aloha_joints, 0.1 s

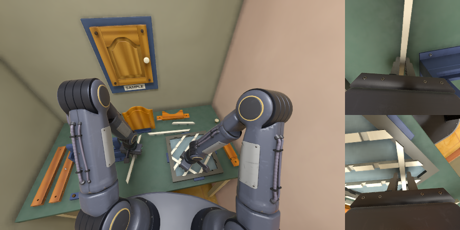R joints -22 49 1 126 -71 11 31, 344 -27 41, 9 19 -98, -88 48 1, 23. L joints -8 41 -26 123 -30 16 20, 366 276 32, 0 8 -100, -4 100 8, 13. Torso joints 576. Base. Camera 52 9 769, 67 7 -74, 11 -99 0
[-0.147, 0.722, -0.447, 2.142, -0.520, 0.276, 0.353, 0.12, -0.382, 0.859, 0.010, 2.195, -1.245, 0.199, 0.538, 0.21, 0.576, 0.000, 0.000, 0.000]

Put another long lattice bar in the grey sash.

[-0.169, 0.627, -0.419, 2.151, -0.526, 0.374, 0.307, 0.00, -0.276, 0.752, 0.123, 2.252, -1.141, 0.318, 0.401, 0.21, 0.576, 0.000, 0.000, 0.000]
